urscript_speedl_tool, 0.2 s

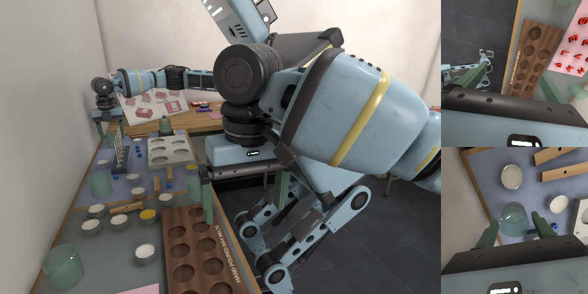R -465 360 971, 1 100 1, 96 -1 28, 70. L 35 245 321, 0 100 0, -96 0 -27, 110. Base. Camera 408, -1 40 92, 100 2 0

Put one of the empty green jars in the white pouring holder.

speedl(in_tool([0.000, 0.000, 0.000, 0.00, 0.00, 0.00]), a=5) # right
rq_move(153) # right
speedl(in_tool([0.000, 0.000, 0.000, 0.00, 0.00, 0.00]), a=5) # left
rq_move(0) # left
set_base([0.000, 0.000, 0.00])
